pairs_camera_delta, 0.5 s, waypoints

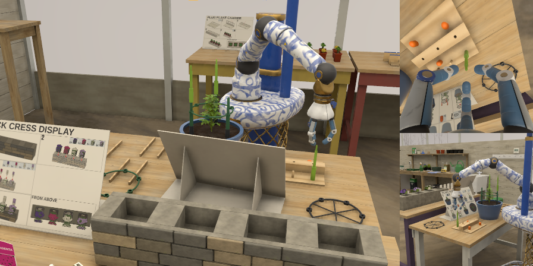R 433 26 1472, 1 92 39, 26 37 -89, 35, tips 0 -26 146, 22 13 146, -22 13 146. Base. Camera 769, 0 -92 -39

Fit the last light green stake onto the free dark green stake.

position x=-1 y=+53 z=+21 grip=-16 thumb thumb_x=+0 thumb_y=+9 thumb_z=+0 index index_x=-7 index_y=-5 index_z=+0 middle middle_x=+7 middle_y=-5 middle_z=+0 | base forward=+0 left=+0 turn_left=+0.0
